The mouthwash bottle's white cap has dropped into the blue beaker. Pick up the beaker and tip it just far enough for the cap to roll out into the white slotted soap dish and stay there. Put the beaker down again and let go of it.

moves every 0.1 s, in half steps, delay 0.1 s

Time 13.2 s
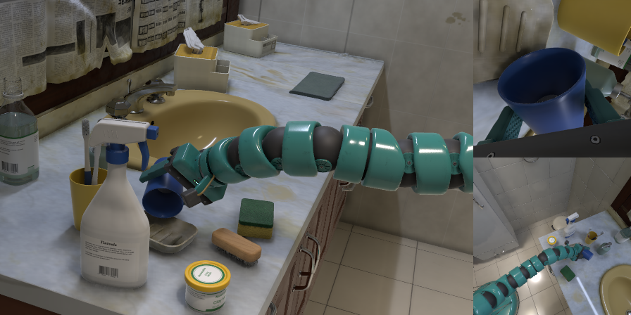C524 R476630491431558544430431481066e575588452

R503492494513500501500
R504494496513500501500
R504494496514500499500
R503492494514500499500
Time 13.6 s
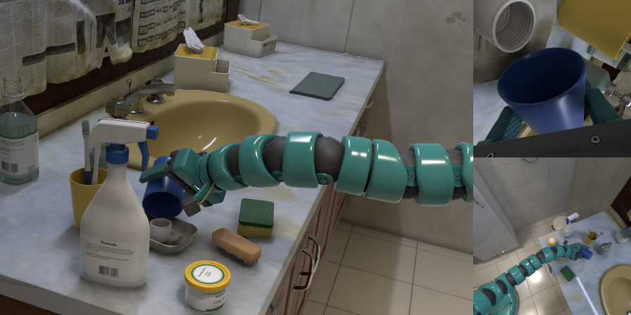C524 R476629490431553549430433475066e576591448

R503492494513500501500
R503494497513502501500
R503494494513502501500
R503492494513500501500
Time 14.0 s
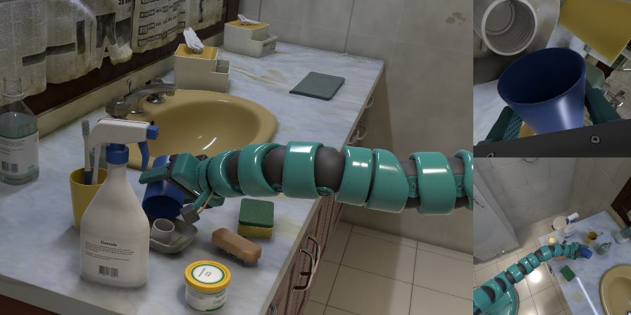C524 R476629489431549554430436469066e576593444

R504492496511500502500
R503494497507500501500
hold
hold
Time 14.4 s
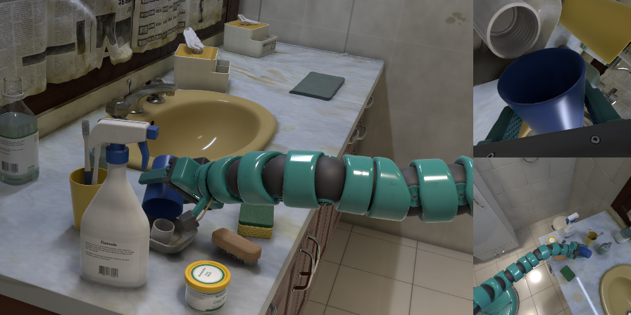C524 R477628489431545557430438464066e576595442

hold
R503492500492502503500
R504488501483504506500
R507484504472506510500
R509482505467506513500
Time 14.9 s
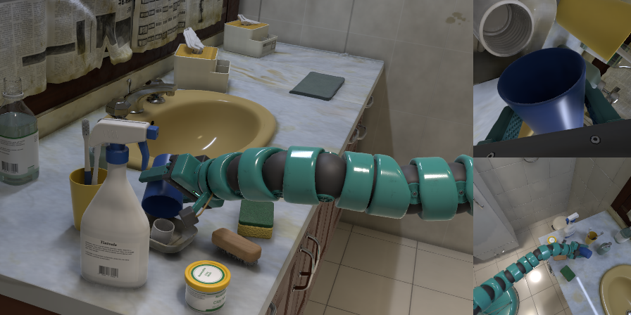C524 R477627489431547556431435469066e576594442

R510482509464506513500
R510486507464506513500
R509488508464508513500
R510488509465508511500e511478529
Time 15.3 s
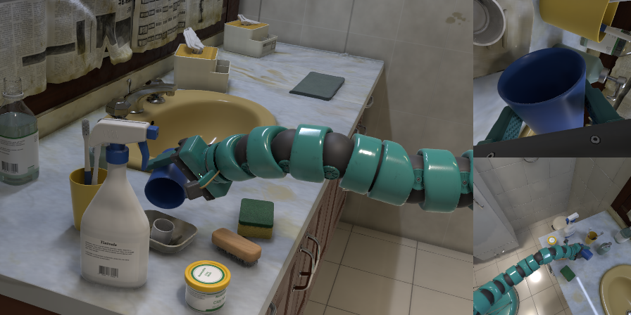C524 R478624490429553546437423491066e578591446

R512486511465508511500
R512486511464506513500
R510488512464506513500
R512490514464508513500
